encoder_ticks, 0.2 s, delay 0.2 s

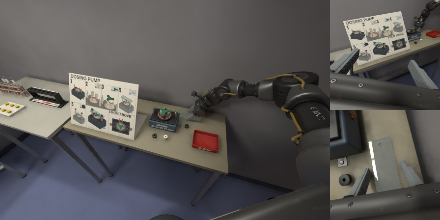R joints 87 44 -117 77 -30 17 -110, 644 -306 876, 28 47 -83, 86 -50 0, 66. L joints 12 101 -57 106 33 40 -119, 446 467 1083, 63 -76 -15, -76 -56 -34, 110. Torso joints 768. Head -14 44. Camera 130 -20 1467, 70 -17 -70, -24 -97 0
3039,2553,718,2924,1708,2245,802,66,2184,3194,1397,3257,2428,2507,693,110,768,1889,2550

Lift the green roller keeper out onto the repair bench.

3084,2576,732,2977,1668,2218,846,66,2184,3195,1395,3258,2430,2507,693,110,768,1890,2550
